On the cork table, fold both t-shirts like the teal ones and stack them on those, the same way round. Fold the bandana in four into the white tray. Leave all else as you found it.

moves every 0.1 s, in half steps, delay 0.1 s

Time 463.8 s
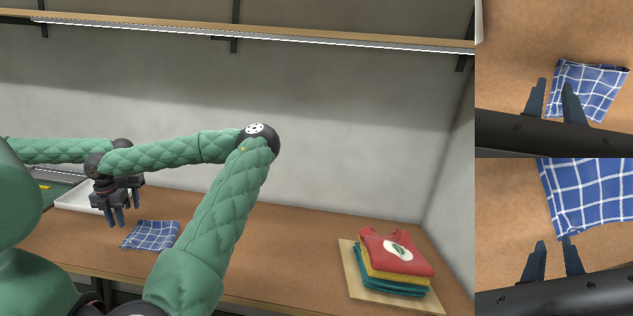C520 R411652477518598504597483484024e520563449 L415652507516598491597483486024e289594465

R564500488502500509500 L566502489502500509500e574490534
R585502487502500511500 L586502485502502511500e590488538
R583504487502500511500 L581500488502502511500e585490532
R577504487502500511500 L575502489502500511500e587494531
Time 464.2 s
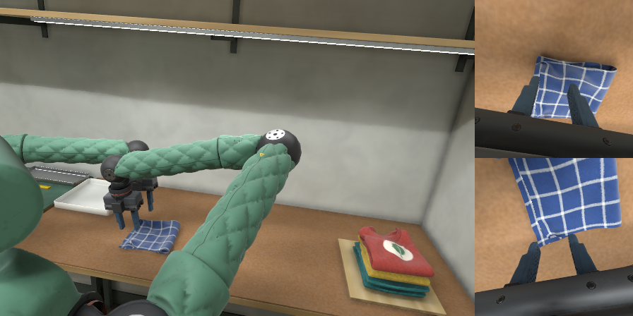C520 R424653475512599505598489484042e533565443 L428653506510599491598489485042e300591469

R575502489502500511500 L575500489502500509500e590498529
R575502487500498508500 L575502487502500509500e593496526
R579502488500500508500 L577502487502500511500e597496523
R579502488502500511500 L575500489504500511500e596496519
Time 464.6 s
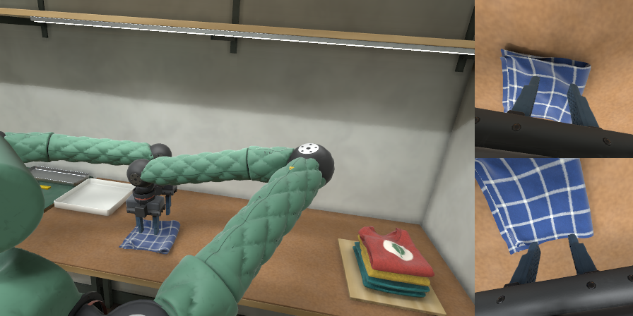C520 R440654473505600506599496485042e552569432 L443654503503600492599496485042e318588475

R573502488502500511500 L573502488502500509500e593498516
R543500492 L545500492501500504500e561502510
R511498496 Le523508505
hold
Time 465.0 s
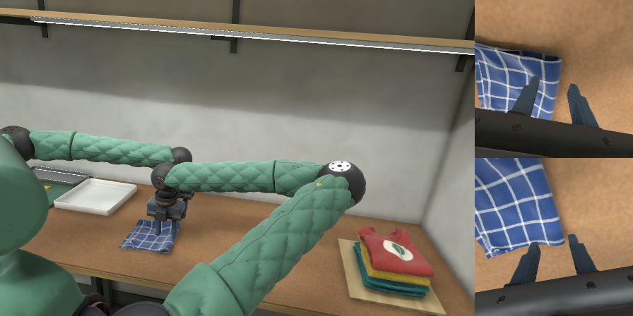C520 R453654471499600507599502485042e567575421 L456654502497600493599502485042e334586477

hold
hold
L503496497
R502510499 L500510498501500502500
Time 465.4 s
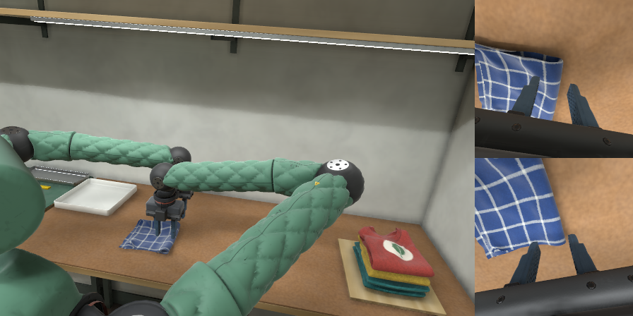C520 R453654471499600507599502485042e567575420 L456654502498600493599501485042e334586477

R502532499501500502500 L496532499
R502542499501500504500 L496544499501500502500
R500534498 L499536498500500502500
R500522498 L499522498
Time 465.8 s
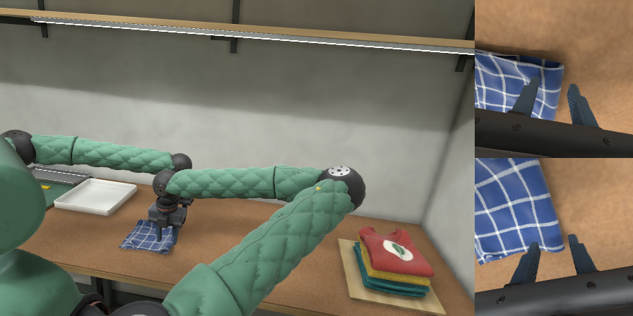C520 R454661471497600507599504485042e569579421 L456661502496600494599503485042e335589478

R499518498 L497516497
R499514498e494508509 L499512498
Re494504507 L499506498
hold
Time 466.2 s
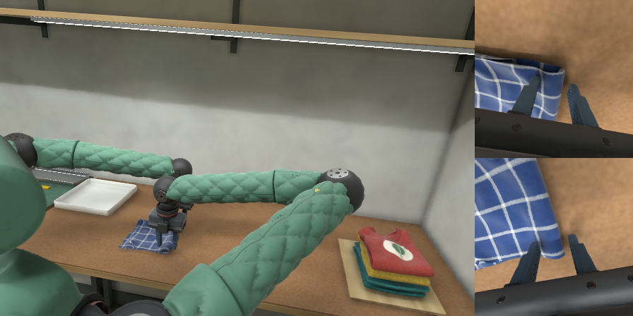C520 R454665471497600507599504485042e569581421 L456665502495600493599504485042e336591479

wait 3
L498498500
R494496499 L496498501
hold
R494498499 L496496499
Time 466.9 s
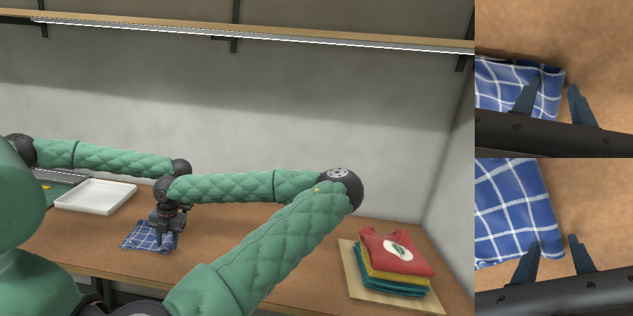C520 R453665471497600507599504485042e568580422 L455665502495600493599504485042e335592479

R496498499
hold
hold
R499502498 L499502498
R499506498 L499506498
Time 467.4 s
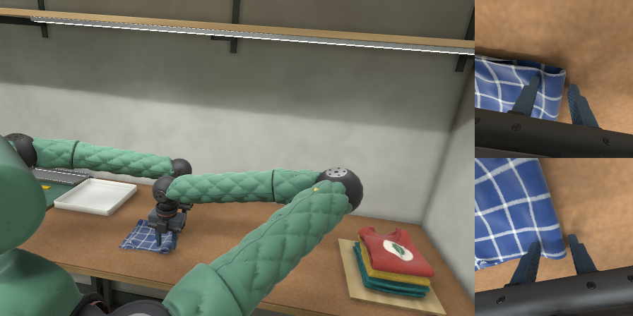C520 R453665471497600507599504485042e568580422 L455665502495600493599504485042e335592479

R498508500 L499510498
R498508500 L498510500
R499508498 L496508499
R499508498 L496506499
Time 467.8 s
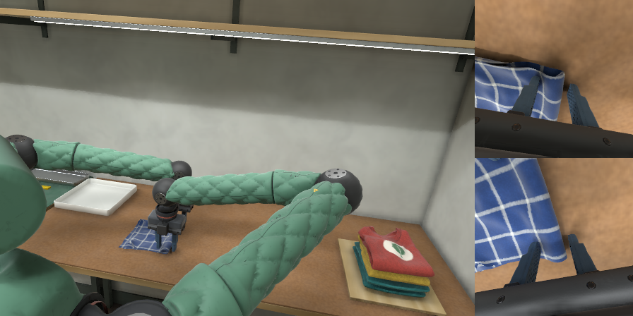C520 R453667471497600507599504485042e568581422 L455668502495600493599504485042e335593479

L499504498
hold
hold
hold
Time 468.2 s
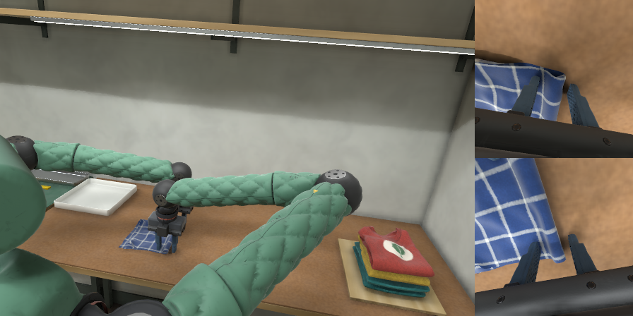C520 R453668471497600508599504485042e568582423 L455669502495600494599504485042e335594479

R492500498500500498487 L492500498500500500487e502504500
R488500499 L488500499
hold
R496500499 L496500499
hold
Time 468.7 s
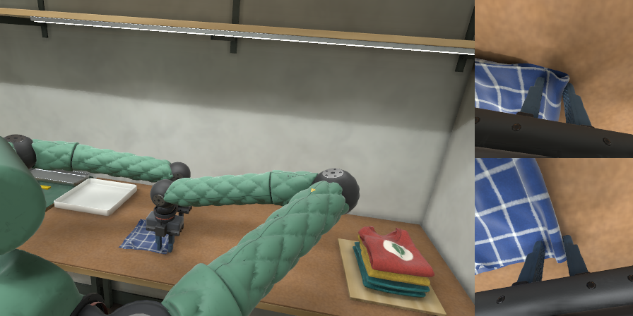C520 R452668471498600508599503485029e567582424 L454669502495600494599504485029e335593479

hold
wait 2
R492500500500500500487 L492500500500500498487
R487500501 L486500499
R488500499 L488500499
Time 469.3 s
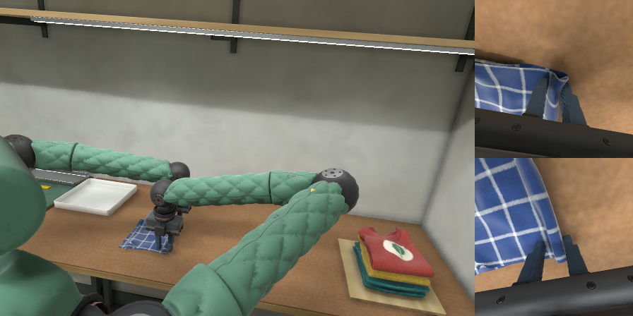C520 R451668472497600508599504485021e566582424 L453668502496600494599503485017e334593479

L494500499500500500497
hold
hold
hold
hold
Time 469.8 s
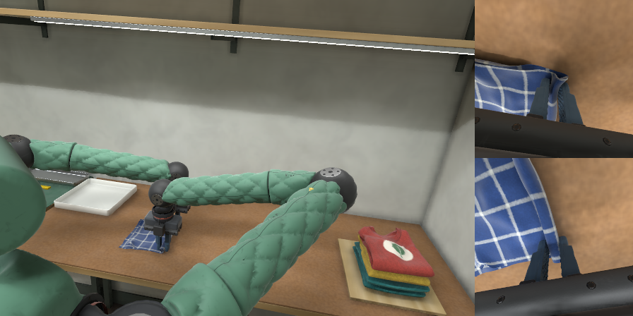C520 R450668472498600508599504485016e566582425 L452668502496600494599503485014e333593478

R492502498500500500492 L492500500500500500493
R488502499500500500492 L487500501500500500493
R490500500500500500492 L488502499
R494502499500500500493
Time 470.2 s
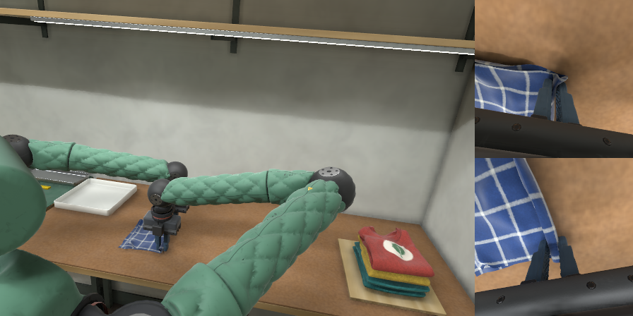C520 R449668472497600508599504484013e565582426 L451668503496600494599503485008e332593478

R497502497500498500494
R497502495500498500494
R497502497500500500494
hold
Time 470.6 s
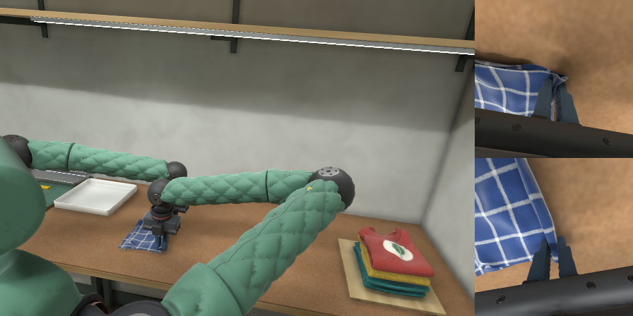C520 R449668472497600508599504485012e565582426 L451668503496600494599503485008e332593478

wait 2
R497498495 L496498499
R497494495 L496494499
R497492497 L496492499
R497488497 L497488497
R492478498499500498500e490490508 L492478498500500500495
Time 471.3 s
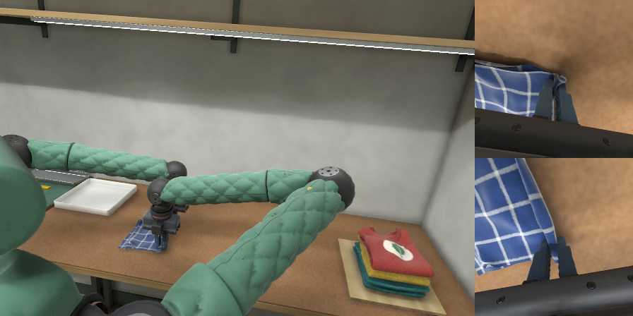C520 R449667472497600508599504485012e565582426 L451668503496600494599503485006e331593478

R488468497e486484509 L490468498499500498500
R486462499501500496500e481480510 L486464499499500496500
R486464499 L486466499
R485464501499500498500 L488464499499500496500
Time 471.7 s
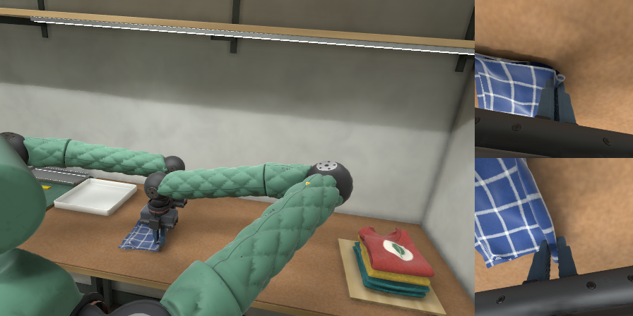C520 R447662472499600508599502485012e562577426 L449663503497600493599502485003e329591477

R485464501499500496500 L488464499e490494498
R477462501499500496500 L481462502499500496500e485488494
R471460501499500496500 L475462500e477496495
R469460501499500496500 L471462501499500496500e473500494
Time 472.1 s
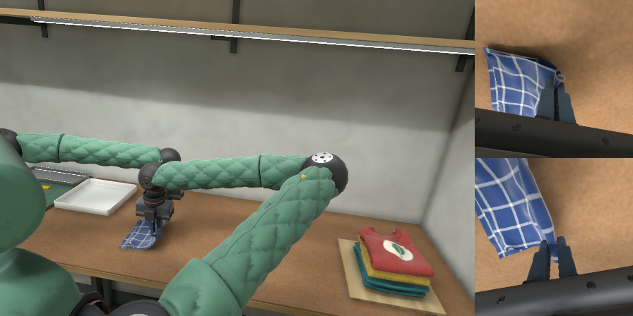C520 R444655473501600507599500485012e559572428 L446655503499600493599500485003e325587476

R469460503499500496500 L471462501499500494500
R469462501499500496500 L471462501
R471464501501500496500 L473464502499500496500
R482476500501500496500 L482476500
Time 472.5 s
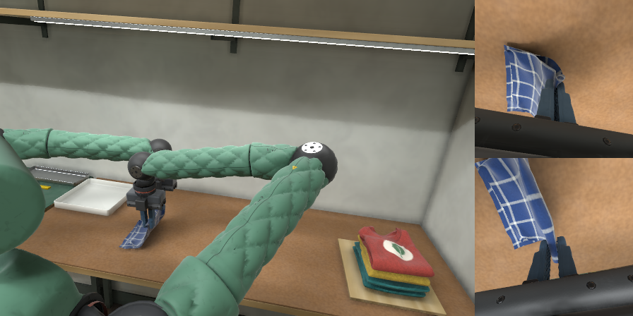C520 R438647473505600506599496485012e552567431 L440648504503600493599496485003e317585474

hold
hold
hold
hold
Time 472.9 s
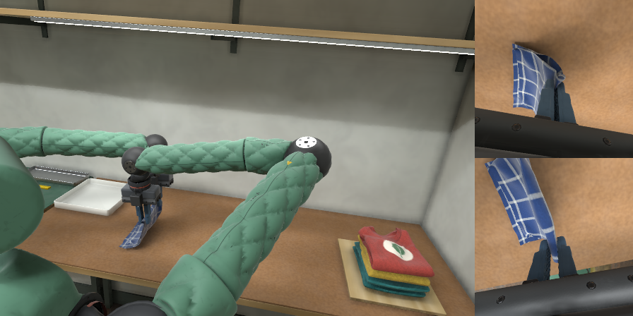C520 R435644473506600506599495485012e550565432 L438645504504600492599495485003e315585473

hold
R485480501500498500500 L485480503502498500500
R472464504500496502500e479488511 L470464505502494500500
R466458506501494502500 L462456505500494500500
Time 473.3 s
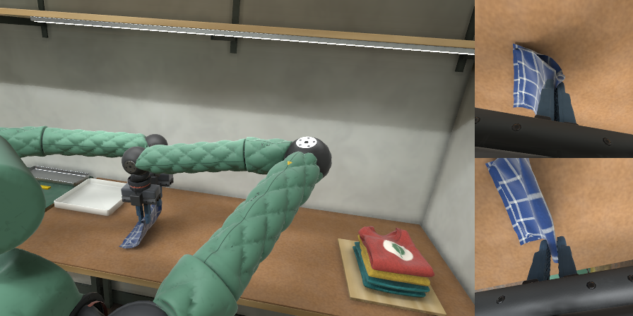C520 R435643474506600506599495485012e549565433 L437644504504600492599495485003e314584473

R466458506501494502500 L462458505500494500500e478486489
R468460505500494502500 L463458508500494502500
R470458507500492502500 L463458508500492502500
R471464512500490500500 L460466511500490500500
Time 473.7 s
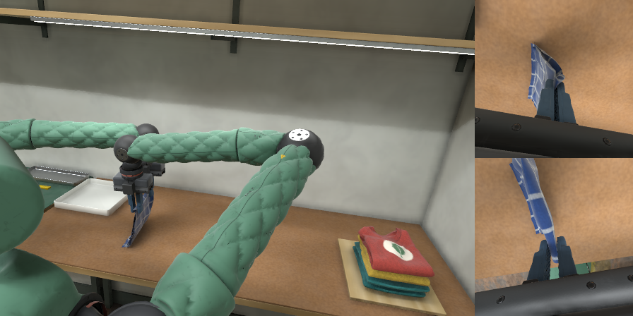C520 R428634475504600507599496490012e544561434 L430636506504600493599496490003e308580469

R472472516500486498500 L458472515500486498500
R473474520501484496500 L455474518501484496500
R473474520501484496500e464494520 L455474518501482496500e470500487
R473474518501484496500 L457474519500482498500e472498487
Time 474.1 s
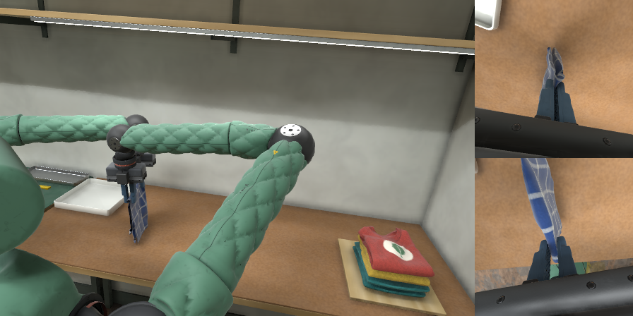C520 R422628479505600507600495499012e538559437 L421630510506600493600494500003e300579466

R475474521501484496500 L457472519500484498500e474500488
R475476521501484496500 L457474519501484496500e472504487
R475476521501484496500 L457476519501482496500e472504487
R474480525503482497500 L456482521501482496500e474508490
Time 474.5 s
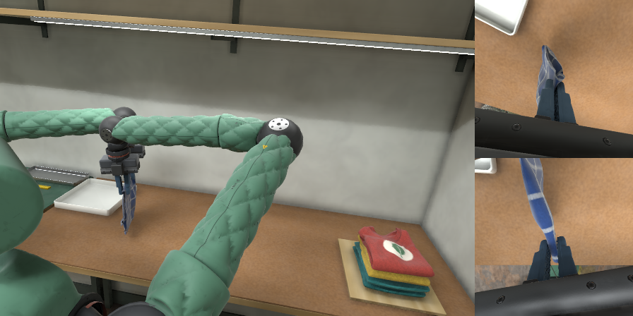C520 R416623484507599508599492511012e531556440 L411625514509599495599492512003e293577462

R477488529503480497500 L455488524501480496500e474512490
R476494533503478497500 L457492527501478494500e474514490
R478494534503478495500 L457492527503478495500e474516490
R478492534503480495500 L458492523503480495500e476514490
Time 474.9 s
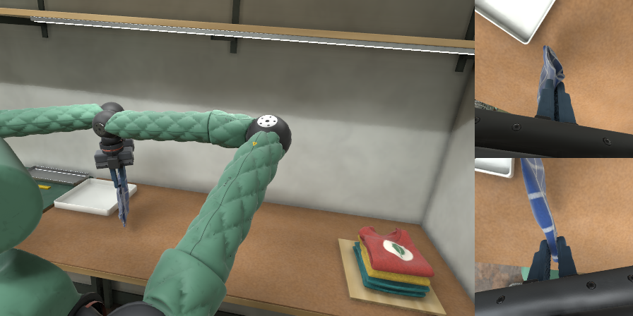C520 R410621490508599510596489525012e524556443 L401622519513599497596488526002e285578458

R478492534503480495500 L456492522503480495500e474512488
R476492533503480495500 L455492524503478495500e476512488
R476492531503480495500 L457492525503478495500e481512492
R476492531503480497500 L457492525501480496500e481512492
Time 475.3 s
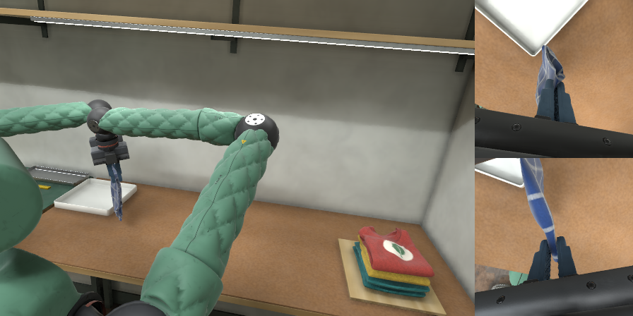C520 R405620498511598513591484540011e517556446 L392621525517598501590484540002e278579454

R478492534503480497500 L457492525501480496500e481514492
R481496539503480495500 L461494526503478495500e483514492
R480498541505478495500 L463496526505478495500e485512492
R479496544505478495500 L463496526507476496500
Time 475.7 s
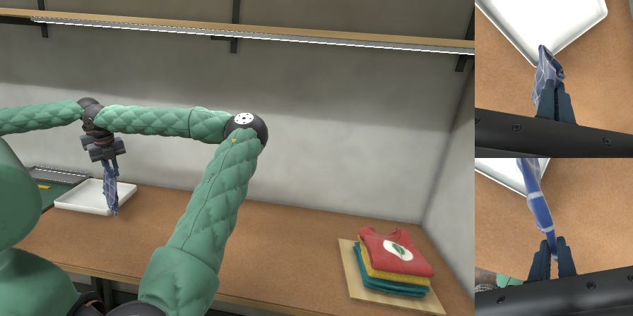C520 R400619506512598517583481552011e510557449 L382621531520598505582480553002e272580451

R482496543507478496500 L465496527505476495500
R482496543507478496500 L463496526505478495500
R482496543505478497495 L463496526505478497500
R479496544505478497495e463518518 L463496526505476497500
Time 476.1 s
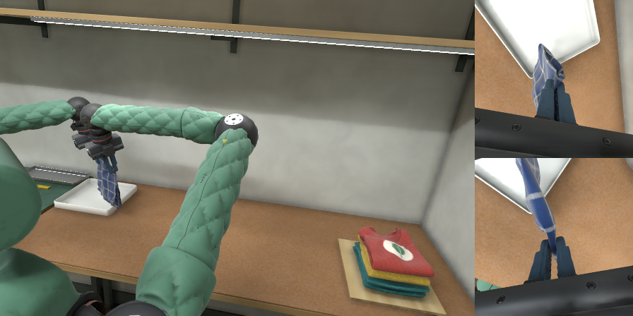C520 R395619516513597522573475564010e504558452 L374621537522597512571475565002e268582447

R479498544505478495495e461516516 L463496528505476495500
R480496542507478496500e461518516 L463496526505478495500e489506495
R480498542507478497500e465522516 L465496527505478495500
R486496544507478497500 L471496526507478497500
